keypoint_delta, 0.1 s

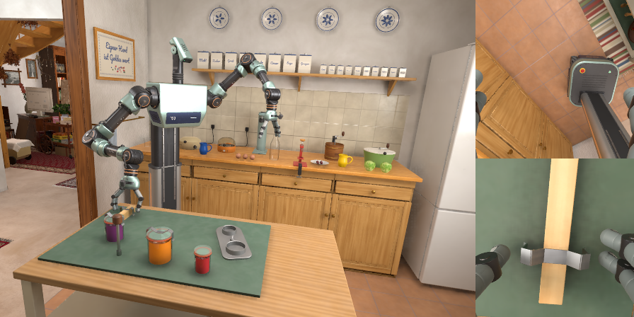R -474 554 1222, -5 96 -28, -100 -5 3, 84, tips 0 -51 146, 12 50 146, -12 50 147. L 199 260 1687, 0 100 0, -76 0 -65, 126, tips 0 75 145, 12 -74 147, -12 -74 147. Base. Camera 604, 1 24 97, 100 -5 0

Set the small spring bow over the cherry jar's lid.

R500503500500499499500499499t500500500i500500500m500500500 L500500500499500500499500500 B500500500
